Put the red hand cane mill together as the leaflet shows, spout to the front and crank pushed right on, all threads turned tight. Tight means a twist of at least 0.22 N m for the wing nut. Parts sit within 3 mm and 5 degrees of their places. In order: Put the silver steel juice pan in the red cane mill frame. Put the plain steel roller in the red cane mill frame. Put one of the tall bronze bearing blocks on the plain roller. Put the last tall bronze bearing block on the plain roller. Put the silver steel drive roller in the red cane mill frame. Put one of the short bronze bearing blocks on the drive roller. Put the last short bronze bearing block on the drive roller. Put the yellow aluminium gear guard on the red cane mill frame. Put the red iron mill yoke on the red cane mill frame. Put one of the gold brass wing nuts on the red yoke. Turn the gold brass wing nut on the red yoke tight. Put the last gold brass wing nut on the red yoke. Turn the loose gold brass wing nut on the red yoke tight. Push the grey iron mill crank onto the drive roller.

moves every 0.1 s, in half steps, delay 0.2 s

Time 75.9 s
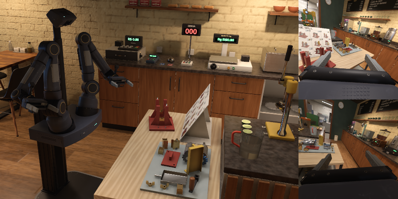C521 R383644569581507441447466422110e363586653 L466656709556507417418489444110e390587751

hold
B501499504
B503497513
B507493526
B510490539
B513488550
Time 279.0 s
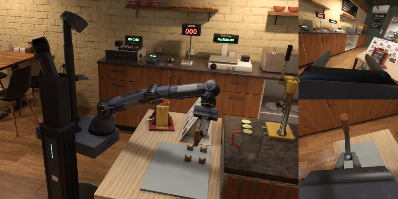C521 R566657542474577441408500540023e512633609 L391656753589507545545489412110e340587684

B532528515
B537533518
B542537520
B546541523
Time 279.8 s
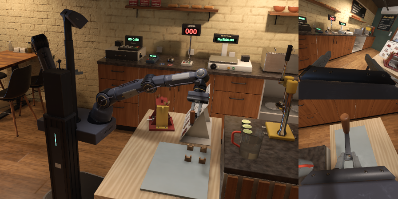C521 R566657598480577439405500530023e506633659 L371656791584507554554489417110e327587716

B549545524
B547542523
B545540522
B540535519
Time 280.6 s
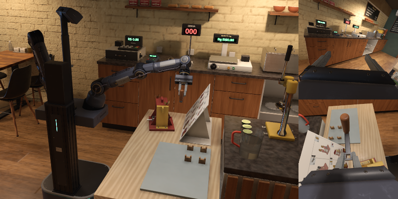C521 R557656672489576436402500517023e490633724 L338656838576507564565489424110e305587757

B507506503
hold
hold
R497496500
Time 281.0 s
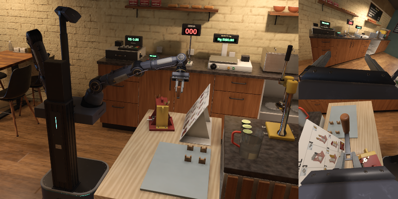C521 R554656685490576436401500515023e486633735 L332656845575507566566489426110e300587764

hold
hold
hold
R495496509503490503500
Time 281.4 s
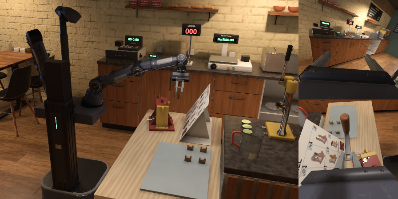C521 R554657685490577436401500515023e486633735 L332656845575507566566489426110e300587764

R491494521507480504500
R485488530510474504500
R484488537513468507500
R486486539513466510500
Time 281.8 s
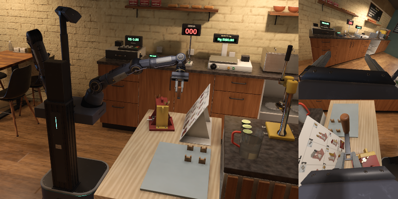C521 R554656686493578438400498508023e482626733 L332656845575507566566489426110e300587764

R484484537513464510500
R484484537512464511500
R484484537510464510500
R484486537509464511500
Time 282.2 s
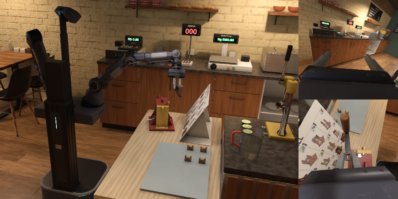C521 R551654694503584445402492483023e472614732 L332656845575507566566489426110e300587764

R485486536509466511500
R485486536509466514500
R484488534507466513500
R483488536507466513500
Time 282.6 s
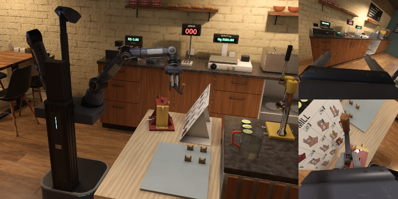C521 R548652702510588454411487456023e465607732 L332656845575507566566489426110e300587764

R483490536506464514500
R483492536506464514500
R481494534506464514500
R481496534505466513500
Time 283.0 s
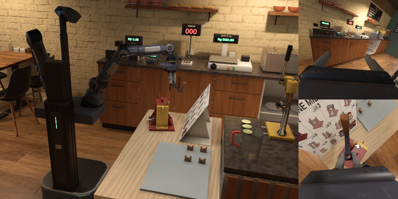C521 R545650710511592462427482434023e461604733 L332656845575507566566489426110e300587764

R483498533503466514500
R484500534503464514500
R483506533503466514500
R481508532503466514500
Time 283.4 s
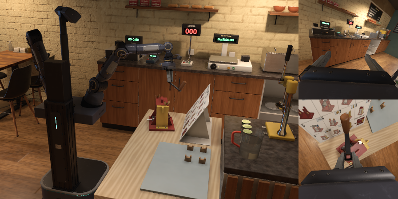C521 R542650717510594469450478416023e458601734 L332656845575507566566489426110e300587764

R482510530502466516500
R484512529502464516500
R484516529502464516500
R484518526502466516500
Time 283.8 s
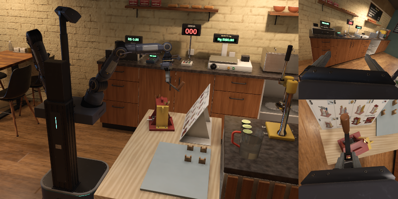C521 R538652724507596473476476406023e456600735 L332656845575507566566489426110e300587764

R484520523502466516500
R485522522500466517500
R485522522500466517500
R488524519499466516500e512510490
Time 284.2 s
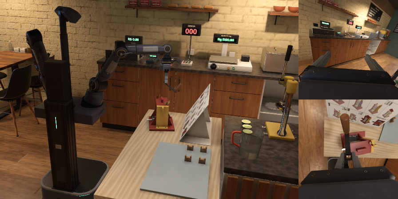C521 R535656730501597476505476403023e457601734 L332656845575507566566489426110e300587764

R486526515498466517500
R488526513498466517500
R488526516496466518500
R488528513495466517500
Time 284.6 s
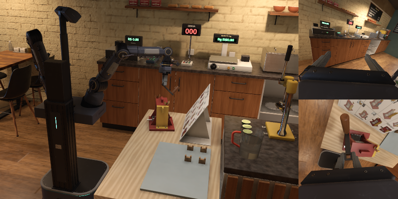C521 R533662734495597475532478408023e459603733 L332656845575507566566489426110e300587764

R488528510495466517500
R489526509495466517500
R490528507492466517500
R492528506489468517500
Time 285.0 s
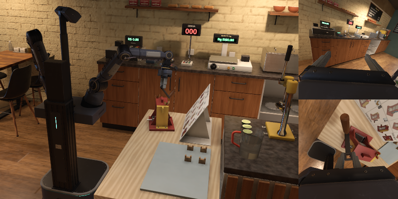C521 R531669736489595469557481420023e463605732 L332656845575507566566489426110e300587764

R492530506489468517500
R492528506489468517500
R493528504488468516500
R493528504486468515500
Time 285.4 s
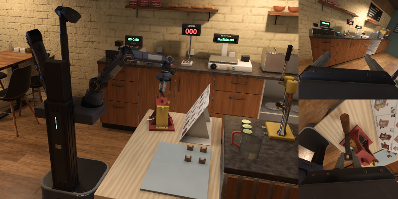C521 R529675738485590459578486439023e467609733 L332656845575507566566489426110e300587764

R494528503485468516500
R494530503483468515500
R496530502482470513500
R496528502483470512500
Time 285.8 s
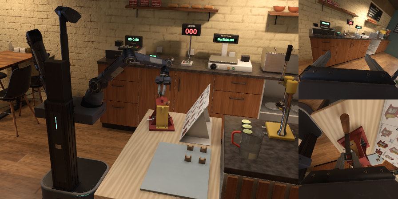C521 R528682739485583446591491461023e471612734 L332656845575507566566489426110e300587764

R496528502482470510500
R497524500483474509500e516516504
R499520501486478506500e514516502
R497516500487482505500
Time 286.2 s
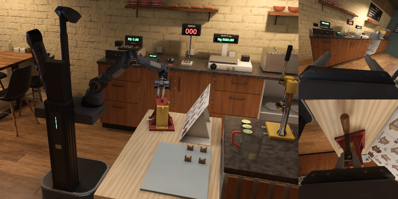C521 R528689739492574433599496483023e474615736 L332656845575507566566489426110e300587764

R497512500489484503500
R497508500493488502500
R497504500496492502500
hold
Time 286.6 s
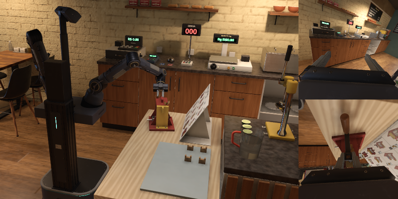C521 R528693739499566425600499498023e477618737 L332656845575507566566489426110e300587764

hold
R497498500
hold
hold
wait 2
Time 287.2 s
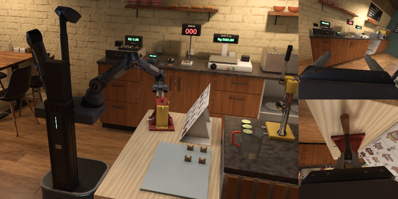C521 R528694739501565424600500502023e477618737 L332656845575507566566489426110e300587764

hold
R501490487
R502486474
R501488473
R498494482500498500500
R500496486
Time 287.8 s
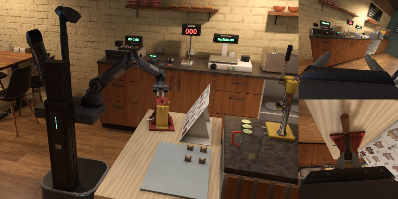C521 R528693735501565424600500502023e476617736 L332656845575507566566489426110e300587764

R498496487
R498496487
R498498487
R498498493
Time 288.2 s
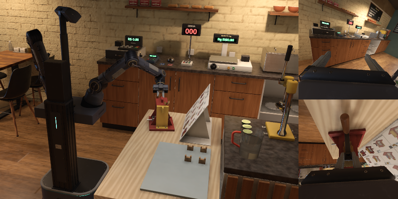C521 R528693733502565424600500503023e474615735 L332656845575507566566489426110e300587764

R497498497
hold
hold
R498498493
R498498487
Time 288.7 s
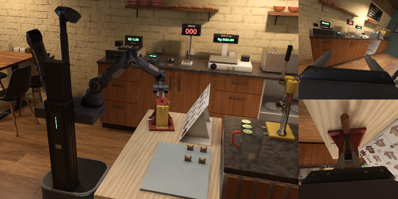C521 R528693731502565424600500503023e474615735 L332656845575507566566489426110e300587764

R498498484500500497500
R498498484
R500498483
R498498484
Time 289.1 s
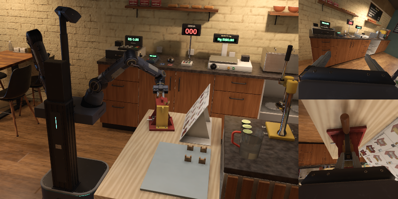C521 R528693729503565424600499503023e473614734 L332656845575507566566489426110e300587764

R498498490
hold
hold
R499498499
